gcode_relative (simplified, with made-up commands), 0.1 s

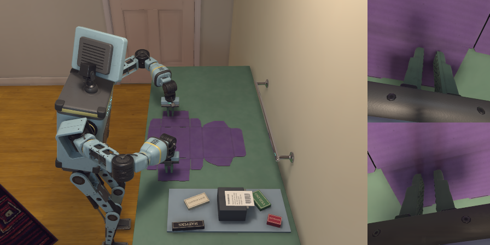R 449 -239 24, 1 0 -100, 100 0 1, 16. L 440 245 24, -1 -1 -100, -100 -1 1, 16. Base. Camera 543 -1541 1435, -1 77 -64, 100 0 -1

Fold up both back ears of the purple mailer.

T1 G91 G1 X18.6 Y-0.2 Z6.2 A-0.4 B0.1 C0.4 S15.8
T2 G91 G1 X19.2 Y1.0 Z6.0 A0.5 B0.0 C-0.5 S15.6
